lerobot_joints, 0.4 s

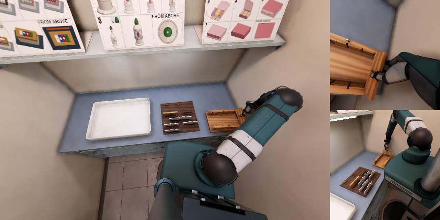R joints 39 69 69 34 -28, 520 -378 130, -49 4 -87, 85 -21 -49, 0, tips 42 34 123, 22 45 118, 5 36 71. Torso joints 870. Base. Camera 4 185 964, 47 9 -88, 18 -98 0
{"j1.pos": 39.1, "j2.pos": 68.5, "j3.pos": 68.9, "j4.pos": 33.9, "j5.pos": -27.6, "grip.pos": 0, "thumb_x.pos": 41.7, "thumb_y.pos": 33.6, "thumb_z.pos": 123.5, "index_x.pos": 21.7, "index_y.pos": 44.6, "index_z.pos": 117.7, "middle_x.pos": 5.2, "middle_y.pos": 36.3, "middle_z.pos": 70.8, "t1.pos": 870.3, "forward.pos": 0.0, "left.pos": 0.0, "turn_left.pos": 0.0}

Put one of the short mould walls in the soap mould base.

{"j1.pos": 39.3, "j2.pos": 69.1, "j3.pos": 68.9, "j4.pos": 33.4, "j5.pos": -27.7, "grip.pos": 0, "thumb_x.pos": 36.0, "thumb_y.pos": 38.9, "thumb_z.pos": 123.4, "index_x.pos": 20.9, "index_y.pos": 41.6, "index_z.pos": 116.0, "middle_x.pos": 5.2, "middle_y.pos": 36.2, "middle_z.pos": 70.8, "t1.pos": 870.3, "forward.pos": 0.0, "left.pos": 0.0, "turn_left.pos": 0.0}
